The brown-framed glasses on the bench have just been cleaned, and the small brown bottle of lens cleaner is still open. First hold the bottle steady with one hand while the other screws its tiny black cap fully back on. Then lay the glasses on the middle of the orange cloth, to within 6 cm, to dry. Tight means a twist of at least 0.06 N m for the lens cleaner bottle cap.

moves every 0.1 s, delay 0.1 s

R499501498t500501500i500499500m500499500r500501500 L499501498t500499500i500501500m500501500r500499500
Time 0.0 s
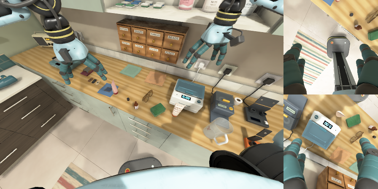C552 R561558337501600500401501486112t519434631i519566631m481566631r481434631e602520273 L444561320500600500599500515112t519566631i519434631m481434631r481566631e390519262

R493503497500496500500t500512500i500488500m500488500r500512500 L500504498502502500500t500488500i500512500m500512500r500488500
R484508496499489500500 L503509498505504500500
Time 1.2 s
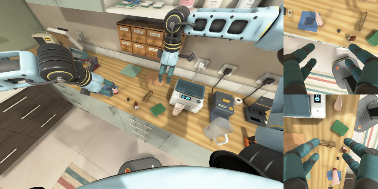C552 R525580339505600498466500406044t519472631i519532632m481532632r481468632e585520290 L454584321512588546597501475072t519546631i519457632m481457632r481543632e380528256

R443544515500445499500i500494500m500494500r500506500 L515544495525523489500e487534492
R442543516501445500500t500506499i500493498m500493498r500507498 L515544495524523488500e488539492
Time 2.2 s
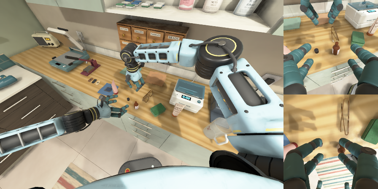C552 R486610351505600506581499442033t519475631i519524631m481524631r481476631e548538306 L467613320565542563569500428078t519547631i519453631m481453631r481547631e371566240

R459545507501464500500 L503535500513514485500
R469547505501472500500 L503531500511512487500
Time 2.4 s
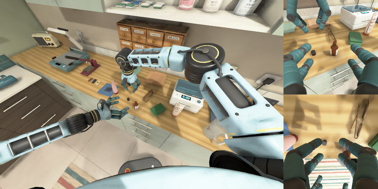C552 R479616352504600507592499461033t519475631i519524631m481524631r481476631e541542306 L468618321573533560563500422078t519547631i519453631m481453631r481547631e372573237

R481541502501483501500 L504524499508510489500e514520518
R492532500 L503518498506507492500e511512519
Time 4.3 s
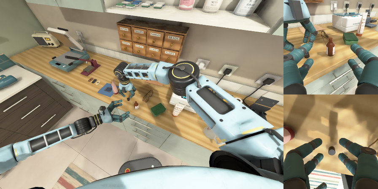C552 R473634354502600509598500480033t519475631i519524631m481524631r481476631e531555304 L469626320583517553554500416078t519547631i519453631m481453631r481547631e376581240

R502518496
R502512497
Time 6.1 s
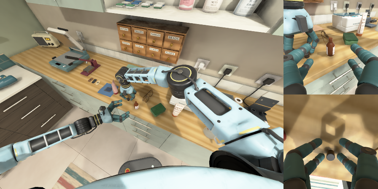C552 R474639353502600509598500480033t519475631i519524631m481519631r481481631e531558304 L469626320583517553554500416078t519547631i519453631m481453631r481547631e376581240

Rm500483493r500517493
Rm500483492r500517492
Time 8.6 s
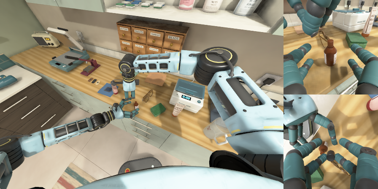C552 R479616336492600499476499597033t519475631i519524631m481515629r481485629e552545308 L483633329583517553554500416078t519547631i519453631m481453631r481547631e385587253

R514509478500459500500 L510502505
R512509480500469499500 L508502504
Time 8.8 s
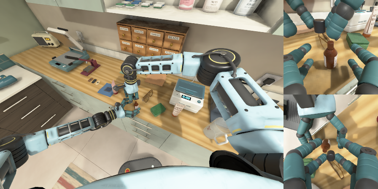C552 R481617333492600496450499587033t519475631i519524631m481515629r481485629e554546308 L485633331583517553554500416078t519547631i519453631m481453631r481547631e387588254

R508507486500481499500
hold
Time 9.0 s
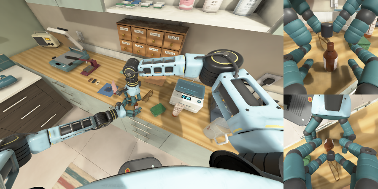C552 R483618330493600495437499577033t519475631i519524631m481515629r481485629e557547308 L487634332583517553554500416078t519547631i519453631m481453631r481547631e388589255

hold
hold
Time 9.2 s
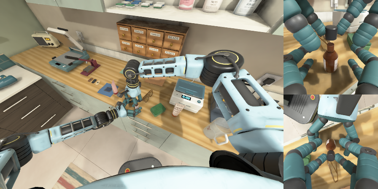C552 R484619329494600495433499574033t519475631i519524631m481515629r481485629e558547308 L487634332583517553554500416078t519547631i519453631m481453631r481547631e389589256

hold
Lt500509500i500492500m500508500r500492500
Lt500513500i500494500m500518500r500482500
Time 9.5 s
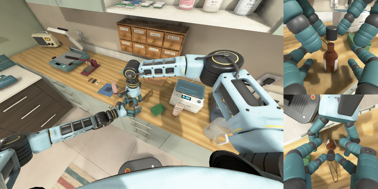C552 R484619329494600495433500574033t519475631i519524631m481515629r481485629e558547308 L487634332583517553554500416078t519547631i519453631m481453631r481547631e389589256

Lt500513500i500494501
Lt500512499i500495501m500519498r500481498
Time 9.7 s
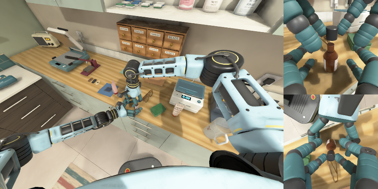C552 R484619329494600495433500574033t519475631i519524631m481515629r481485629e558547308 L487634332583517553554500416090t519555631i519449631m481459631r481541631e389589256

Lt500512498i500495501m500519497r500481497
Li500494500m500518496r500482496
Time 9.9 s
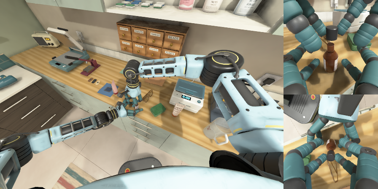C552 R484619329494600495433500574033t519475631i519524631m481515629r481485629e558547308 L487634332583517553554500416100t519562631i519446632m481470631r481530631e389589256

Li500493499m500518494r500482494
Li500492499m500517494r500483494
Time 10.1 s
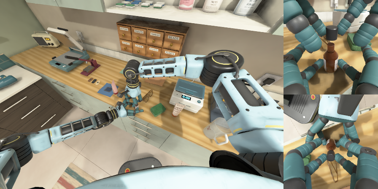C552 R484619329494600495433500574033t519475631i519524631m481515629r481485629e558547308 L487634332583517553554500416111t519570630i519443632m481478630r481522630e389589256

Li500493499m500517494r500483494
Li500493498
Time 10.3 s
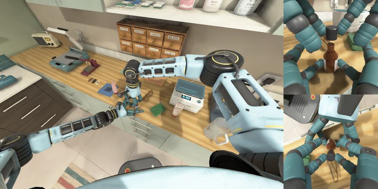C552 R484619329494600495433500574033t519475631i519524631m481515629r481485629e558547308 L487634332583517553554500416112t519571629i519438631m481479629r481521629e389589256

Li500493498
hold
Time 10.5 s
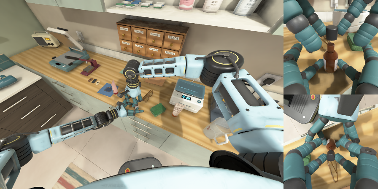C552 R484619329494600495433500574033t519475631i519524631m481515629r481485629e558547308 L487634332583517553554500416112t519571629i519434631m481479629r481521629e389589256

hold
R499505498
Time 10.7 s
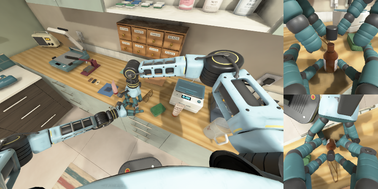C552 R484619329494600495433500574033t519475631i519524631m481515629r481485629e558547308 L487634332583517553554500416112t519571629i519430629m481479629r481521629e389589256

R498510499
R498513499
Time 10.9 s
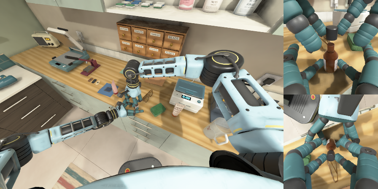C552 R484619329494600495433500574033t519475631i519524631m481515629r481485629e558548308 L487634332583517553554500416112t519571629i519429629m481479629r481521629e389589256

R499514499
R499513498
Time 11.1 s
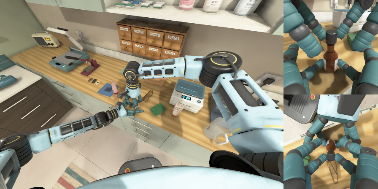C552 R484621329494600495433500574033t519475631i519524631m481515629r481485629e557549308 L487634332583517553554500416112t519571629i519429629m481479629r481521629e389589256

R499512498500501500500
R499508499500508500500
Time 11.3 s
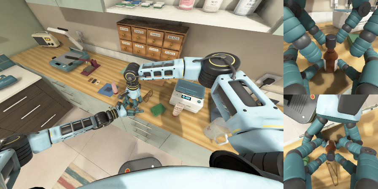C552 R484623329494600495433500574033t519475631i519524631m481515629r481485629e557550308 L487634332583517553554500416112t519571629i519429629m481479629r481521629e389589256

R498505500500517500500
R497502502500529500500e500500500
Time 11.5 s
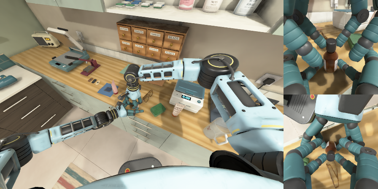C552 R484625329494600495434500575033t519475631i519524631m481515629r481485629e557550308 L487634332583517553554500416112t519571629i519429629m481479629r481521629e389589256

R496501504500539500500
R496501505500549500500
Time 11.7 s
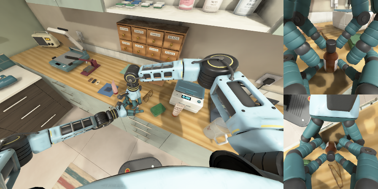C552 R484625329493600495444500583033t519475631i519524631m481515629r481486629e557550308 L487634332583517553554500416112t519571629i519429629m481479629r481521629e389589256

R497501507500557500500
R498501508501562500500
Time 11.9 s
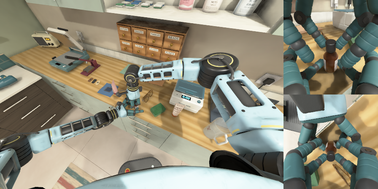C552 R483625330492600497466500594033t519475631i519524631m481515629r481486629e556549308 L487634332583517553554500416112t519571629i519429629m481479629r481521629e389589256

R500501508501565500500
R502501508501566501500
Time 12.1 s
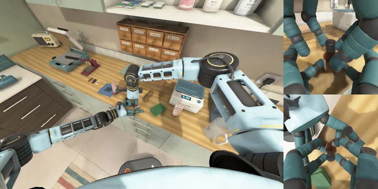C552 R483625332492600500498500600033t519475631i519524631m481515629r481486629e556549308 L487634332583517553554500416112t519571629i519429629m481479629r481521629e389589256

R503501507501567501500
R505501506500567501500e500497500
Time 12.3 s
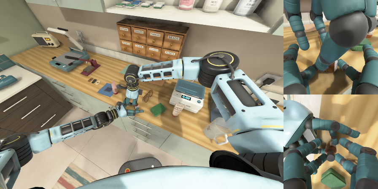C552 R483626333492600503533500594033t519475631i519524631m481515629r481486629e556548308 L487634332583517553554500416112t519571629i519429629m481479629r481521629e389589256

R506501505500568500500
R507501504500568500500
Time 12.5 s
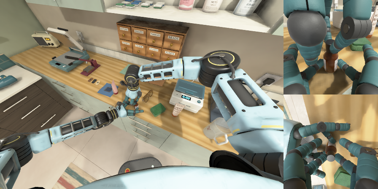C552 R484626335493600506564500576033t519475631i519524631m481515629r481486629e556548308 L487634332583517553554500416112t519571629i519429629m481479629r481521629e389589256

R508501503501568500500
R509501501501567500500
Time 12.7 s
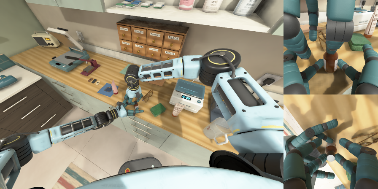C552 R485626336496600507588500548033t519475631i519524631m481515629r481486629e555546308 L487634332583517553554500416112t519571629i519429629m481479629r481521629e389589256

R509501499500567500500
R509501497500567500500
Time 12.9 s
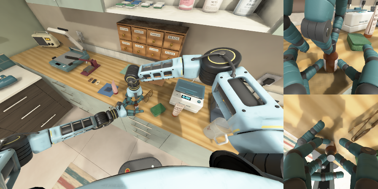C552 R487626336499600509599500514033t519475631i519524631m481515629r481486629e555546308 L487634332583517553554500416112t519571629i519429629m481479629r481521629e389589256

R508501495500567500500e498499500
R507501493500567500500
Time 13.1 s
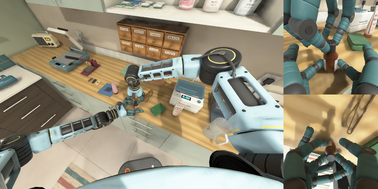C552 R489626336502600508597500478033t519475631i519524631m481515629r481486629e555545308 L487634332583517553554500416112t519571629i519429629m481479629r481521629e389589256

R507500492500567499500
R505500491500568499500
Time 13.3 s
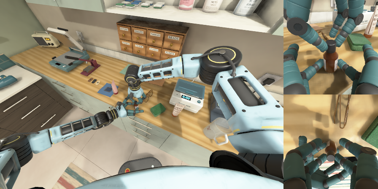C552 R490626336504600507583501444033t519475631i519524631m481515629r481486629e555545307 L487634332583517553554500416112t519571629i519429629m481479629r481521629e389589256

R504501490500568499500
R503501489500568500500
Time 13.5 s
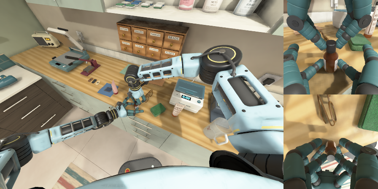C552 R491626334507600505558500418033t519475631i519524631m481515629r481486629e554544307 L487634332583517553554500416112t519571629i519429629m481479629r481521629e389589256

R501501489500567500500
R499501489500567500500
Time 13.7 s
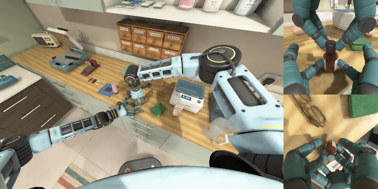C552 R492626333508600502524500403033t519475631i519524631m481515629r481486629e554544307 L487634332583517553554500416112t519571629i519429629m481479629r481521629e389589256

R497501489500567499500e499502500
R495501489500567499500e498501500
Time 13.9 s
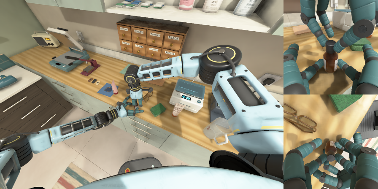C552 R492626331508600499488500401033t519475631i519524631m481515629r481486629e554544307 L487634332583517553554500416112t519571629i519429629m481479629r481521629e389589256

R494501490500567500500
R493500491500565500500
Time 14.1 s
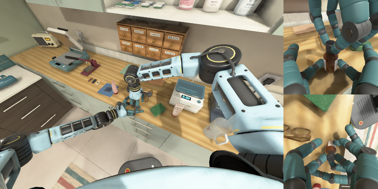C552 R491626330508600496453500411033t519475631i519524631m481515629r481486629e553543307 L487634332583517553554500416112t519571629i519429629m481479629r481521629e389589256

R492500492500562500500
R492500494500556500500
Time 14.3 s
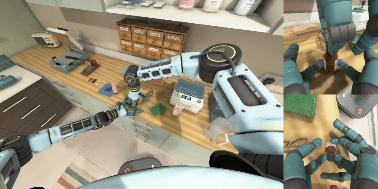C552 R490626329506600494425500433033t519475631i519525631m481515629r481486629e553543307 L487634332583517553554500416112t519571629i519429629m481479630r481521629e389589256

R493500496500548500500
R494501497500538500500
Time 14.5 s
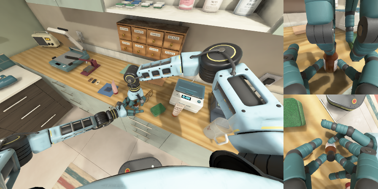C552 R489626328504600492408501460033t519475631i519524631m481515629r481486629e553543307 L487634332583517553554500416112t519571629i519429629m481479630r481520629e389589256

R495501497500528501500
R496501497500517501500 L500500499
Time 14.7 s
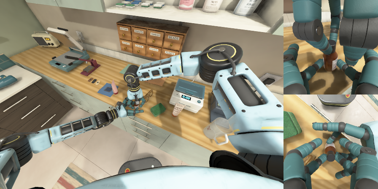C552 R488626328502600492402501483033t519475631i519524631m481515629r481486629e553542307 L487634332583517553553500415112t519571629i519429629m481478630r481519629e389589256

hold
hold
